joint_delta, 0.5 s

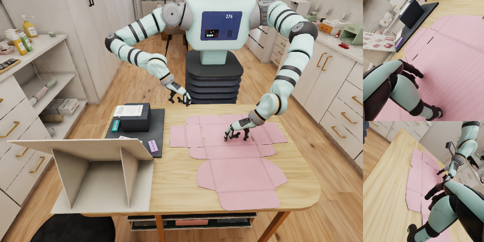R joints 26 71 -38 126 90 -59 1, 366 -204 74, 1 0 -100, 43 90 1, 39, tips 13 4 97, 13 74 97, 5 37 62. L joints 93 25 -122 60 -16 38 82, 534 22 13, 0 0 -100, -4 100 0, 46, tips 11 0 104, 13 -80 104, 5 -37 62. Torso joints 277. Base. Camera 1079 -215 565, -77 2 -64, 3 100 0

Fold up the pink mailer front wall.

R508364459546246400827491t500506494i500494494m500500500 L482489502479498507490485t501490500i501510502m500500501
